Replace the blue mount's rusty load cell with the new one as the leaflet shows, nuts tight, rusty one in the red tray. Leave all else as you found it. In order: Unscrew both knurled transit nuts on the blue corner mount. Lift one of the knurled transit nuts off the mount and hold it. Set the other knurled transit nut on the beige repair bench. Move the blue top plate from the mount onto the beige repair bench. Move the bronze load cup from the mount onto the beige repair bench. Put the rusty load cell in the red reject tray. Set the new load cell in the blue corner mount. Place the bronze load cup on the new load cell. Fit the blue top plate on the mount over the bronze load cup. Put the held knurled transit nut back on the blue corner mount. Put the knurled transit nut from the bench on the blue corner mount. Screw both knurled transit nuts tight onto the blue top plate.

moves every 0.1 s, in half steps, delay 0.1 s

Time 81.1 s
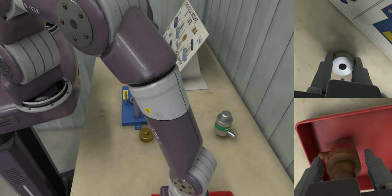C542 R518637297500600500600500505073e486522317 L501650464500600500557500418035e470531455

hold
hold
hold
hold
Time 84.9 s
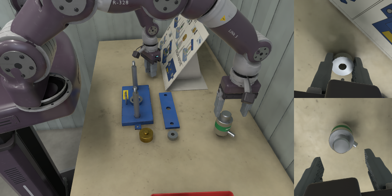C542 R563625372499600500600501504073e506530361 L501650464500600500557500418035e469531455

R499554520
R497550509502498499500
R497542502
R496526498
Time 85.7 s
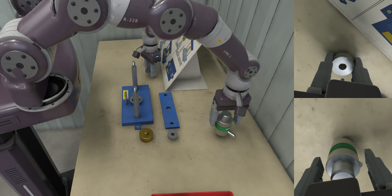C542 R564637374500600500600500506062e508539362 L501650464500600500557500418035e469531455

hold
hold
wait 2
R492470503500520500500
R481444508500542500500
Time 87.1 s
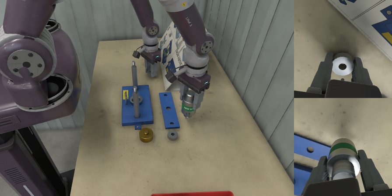C542 R533627390501600500555500417051e492518370 L501650464500600500557500418035e469531455

R405484549500574500500
R407486547499574503500
R408486549501574502500
R407488547500576500500
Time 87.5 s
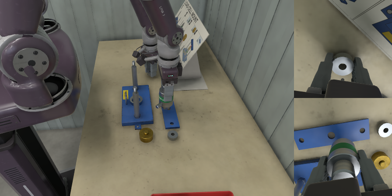C542 R511626401500600500497500400051e479511378 L501650464500600500557500418035e469531455

R407486547500576500500
R408486546500572500500
R418486542500566500500
R431488536500556500500
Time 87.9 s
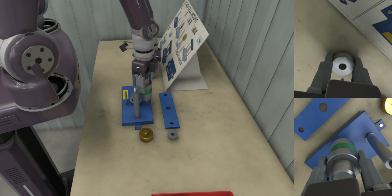C542 R492625411500600500447500415051e468508384 L501650464500600500557500418035e470531455

R458490520500534500500
Re505492518
Re512492514
hold
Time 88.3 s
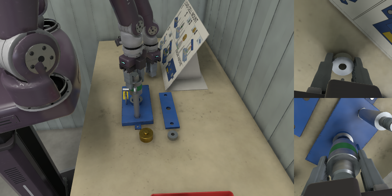C542 R487625414500600500435500424051e466507387 L501650464500600500557500418035e470531455

R497492499
R494494499500498500500
R496502498500486500500
R498512497500476500500
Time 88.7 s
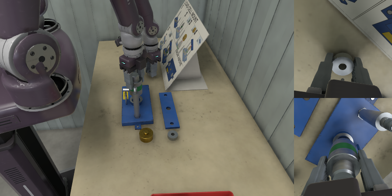C542 R486626414500600500438500422051e467507387 L501650464500600500557500418035e469531455

R497518495500482500500
R498518497
R497516499
R496516498
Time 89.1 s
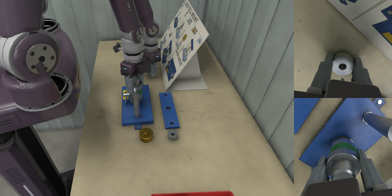C542 R486631414500600500444500417051e468511389 L501650464500600500557500418035e470531455

R498508497
R498498497
hold
hold
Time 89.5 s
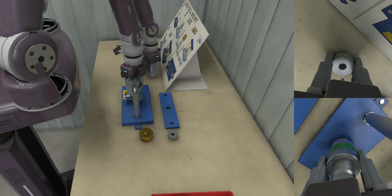C542 R486632413501600500444501417051e469512390 L501650464500600500557500418035e470531455

R499492498500500500500
hold
hold
hold
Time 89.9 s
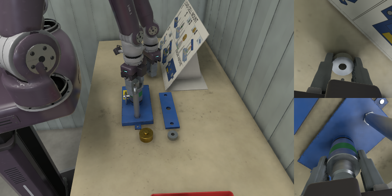C542 R486632413500600500445500417051e469512390 L501650464500600500557500418035e470531455

hold
hold
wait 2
R496498498500500500512
hold
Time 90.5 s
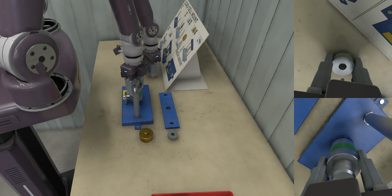C542 R486632413500600500444501417063e469512390 L501650464500600500557500418035e470531455

hold
hold
R501494497500500500510
R499468498
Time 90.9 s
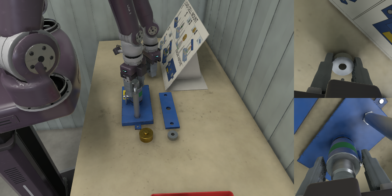C542 R486632413500600500445500417073e468512390 L501650464500600500557500418035e470531455

R499440498500496500500
R499420496500482500500
R499410488498462501500
R505414471498436501500
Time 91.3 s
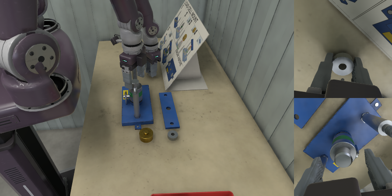C542 R486617412501600501457501410073e464500383 L501650464500600500557500418035e470531455

R512426449498418501500
R519450423498412501500
R521474405498414501500
R522490396498418501500
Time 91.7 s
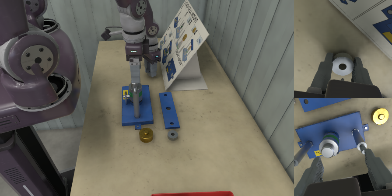C542 R490606398500600501516501401073e461492370 L501650464500600500557500418035e470531455

R524502395498418501500e513488455
R520518400498414501500e526498466
R518538411497412499500
R514562433499410498500
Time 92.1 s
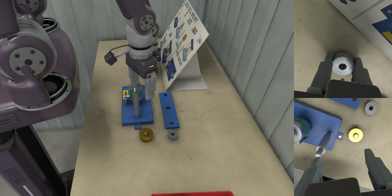C542 R495609378499600501571501429073e466491362 L501650464500600500557500418035e470531455

R508582454499410498500
R503596476499414498500
R498602489499422498500
R495590496499434498500
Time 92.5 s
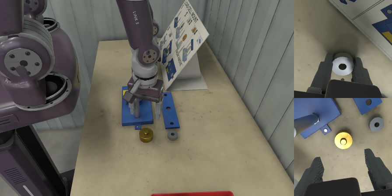C542 R497629372499600500599501484073e479505364 L501650464500600500557500418035e470531455

R496570498501448497500
R496538498501470497500
R496512498
R497500499
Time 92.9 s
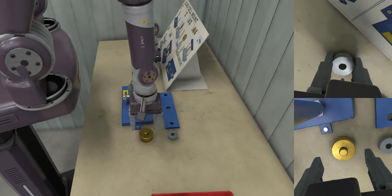C542 R497639372500600500600500508073e484513366 L501650464500600500557500418035e470531455

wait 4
R499500498
hold
R500498500
R500498500
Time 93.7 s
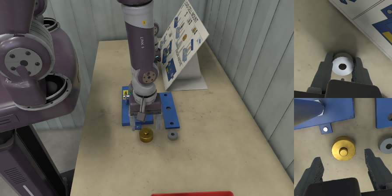C542 R497639371500600500600500508073e484514366 L501650464500600500557500418035e470531455

hold
R499516498
R500542500
R498556501
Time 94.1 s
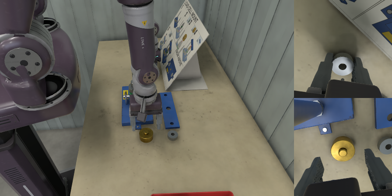C542 R497642372500600500600500508073e486518367 L501650464500600500557500418035e470531455

R497554499
R497538499
R497516499
hold
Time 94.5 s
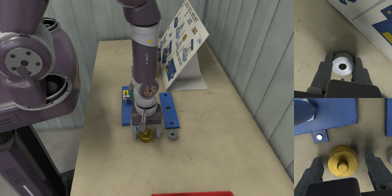C542 R498652372500600500600500508073e489526368 L501650464500600500557500418035e470531455

hold
hold
R499498498500500500460
R499498498500500500460
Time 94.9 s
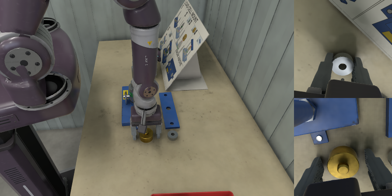C542 R497652372500600500600500508073e489526368 L501650464500600500557500418035e470531455

R497498499500500500470
hold
hold
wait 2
R500492500
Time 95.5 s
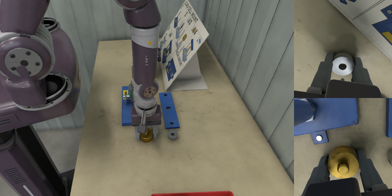C542 R497652372500600500600500508050e489526368 L501650464500600500557500418035e470531455

R500462500
R500426500e464434485
R500402500
R497388499500500500500
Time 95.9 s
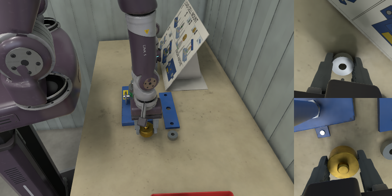C542 R497639372500600500600500508050e483514366 L501650464500600500557500418035e470531455

R498382501
R499384506
R495394525
R489404548
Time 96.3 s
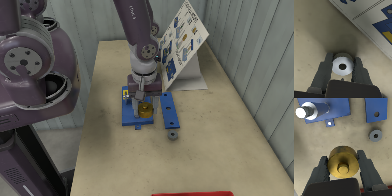C542 R497615374501600500600499508050e469495361 L501650464500600500557500418035e470531455

R480430575
R475458596
R473480607
R472494610
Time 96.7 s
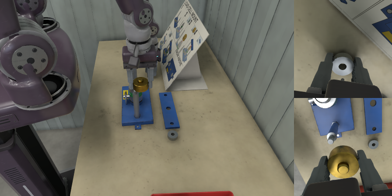C542 R492605392500600499600500508050e462490368 L501650464500600500557500418035e470531455

R471512608
R473528597
R480546568e518536563 Le499500498
R488554537
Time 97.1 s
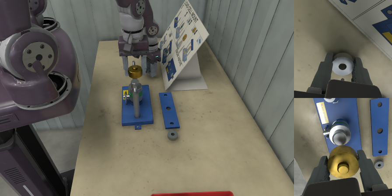C542 R487611411500600499600500508050e463496381 L501650464500600500557500418035e470531455

R494536513
R498512501502500499500
hold
hold
